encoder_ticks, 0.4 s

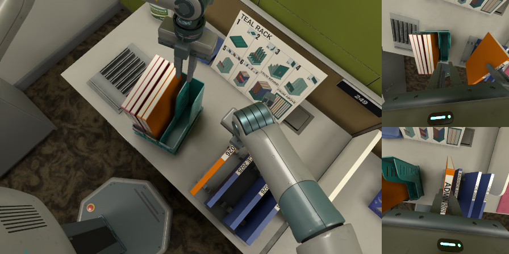R joints 103 25 -114 100 -88 67 66, 636 -103 377, 12 1 -99, 12 -99 0, 18. L joints 100 30 -95 92 -73 91 -89, 612 130 479, -14 -5 -99, 48 -87 -2, 22. Torso joints 905. Camera 413 -141 1139, 17 21 -96, 77 -63 0
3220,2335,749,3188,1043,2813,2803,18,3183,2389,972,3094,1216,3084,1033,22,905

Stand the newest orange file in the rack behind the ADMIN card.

3355,2394,790,3353,971,2834,2930,0,3237,2289,1028,2853,1330,3191,1015,22,906
